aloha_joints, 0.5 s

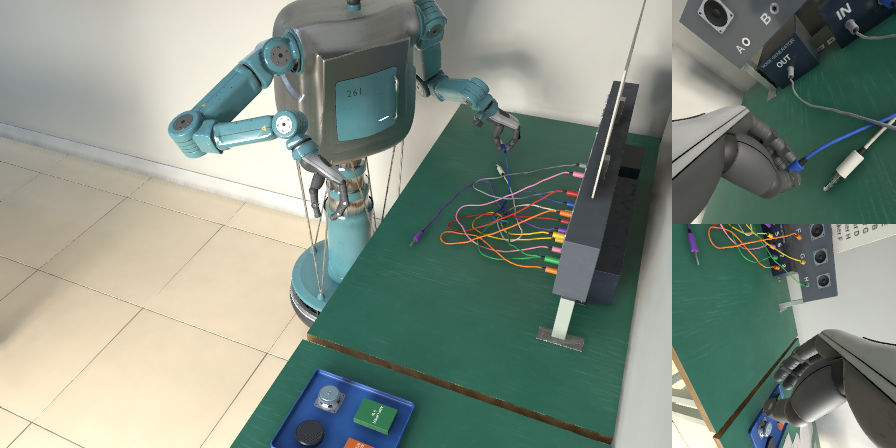R joints 32 66 -24 131 46 -68 -7, 485 -316 226, 38 -37 -85, 69 72 -1, 24, tips 15 27 124, 21 67 125, 4 66 125. L joints -21 19 10 140 -16 -97 60, 279 413 63, -4 7 -100, -45 -89 -5, 8, tips 13 -33 124, 20 -56 125, 4 -56 125. Torso joints 294. Base. Camera 1545 -815 1114, -70 35 -62, 47 88 -4
[-0.366, 0.326, 0.174, 2.437, -0.282, -1.701, 1.054, 0.08, 0.013, -0.033, 0.124, 0.020, -0.056, 0.125, 0.004, -0.056, 0.125, 0.567, 1.157, -0.422, 2.281, 0.803, -1.184, -0.126, 0.25, 0.015, 0.027, 0.124, 0.021, 0.067, 0.125, 0.004, 0.066, 0.125, 0.294, 0.000, 0.000, 0.000]

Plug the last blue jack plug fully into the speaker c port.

[-0.370, 0.521, 0.253, 2.455, 0.051, -1.527, 0.807, 0.00, 0.016, -0.052, 0.117, 0.020, -0.044, 0.121, 0.004, -0.051, 0.122, 0.567, 1.156, -0.423, 2.280, 0.803, -1.183, -0.126, 0.25, 0.015, 0.027, 0.124, 0.021, 0.067, 0.125, 0.004, 0.066, 0.125, 0.294, 0.000, 0.000, 0.000]
